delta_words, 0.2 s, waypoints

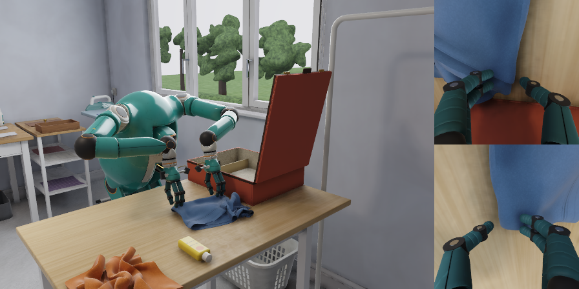R -177 583 1351, 11 98 -17, 56 -20 -80, 44, tips 0 -31 145, 12 30 146, -12 30 146. L -15 585 1459, 12 98 -17, -56 21 80, 44, tips 0 31 145, 12 -30 146, -12 -30 147. Base. Camera 624, 0 25 97, 100 1 0

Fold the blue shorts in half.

R right 2 down 10 near 2 tipaway 0 open 1t500500500i500500500m500500500 L right 1 down 9 near 1 tipaway 0 open 1t500500500i500499500m500500500 B500500500
